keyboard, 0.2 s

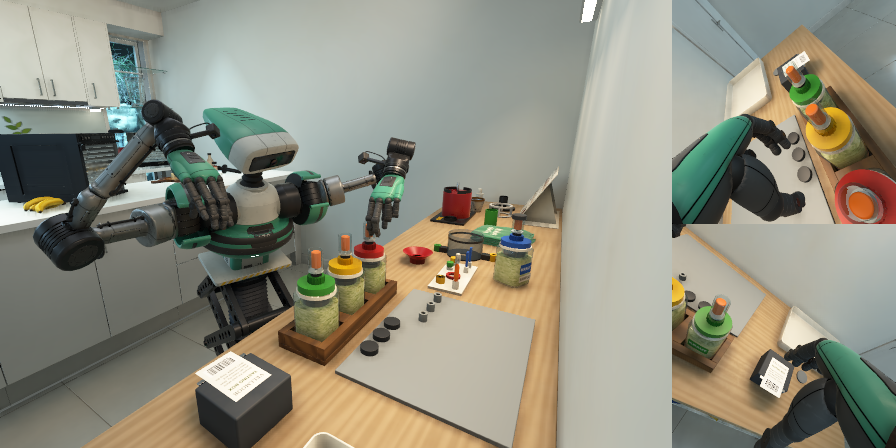R -259 172 672, 0 100 -1, 80 0 -60, 96, tips 15 -12 123, 21 106 124, 4 106 125, -13 107 122, -28 104 102. L 111 251 849, 0 100 0, 47 0 88, 55, tips 15 -12 124, 24 -81 125, 6 -82 125, -10 -40 66, -21 -39 59. Base. Camera 491, 0 27 96, 100 1 0

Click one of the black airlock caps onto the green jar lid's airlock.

L> d5 f24 s20 e7
